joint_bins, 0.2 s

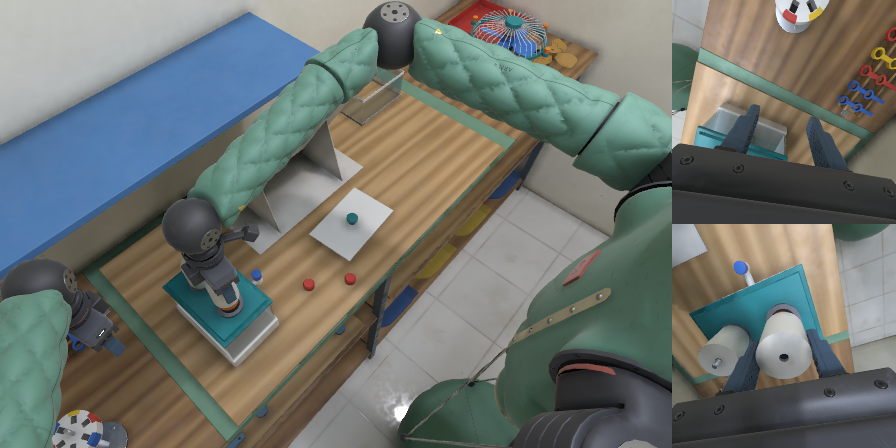R joints 95 5 -100 93 -85 79 12, 683 246 246, 0 0 -100, -97 25 0, 53. L joints 105 62 -114 100 95 -78 -47, 778 447 252, 0 0 -100, 99 11 0, 57. Torso joints 774. Base. Camera 278 432 1021, 33 -46 -82, -82 -57 0

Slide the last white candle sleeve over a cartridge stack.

124 127 125 127 124 125 128 100 128 128 128 128 128 128 128 132 128 128 128 128
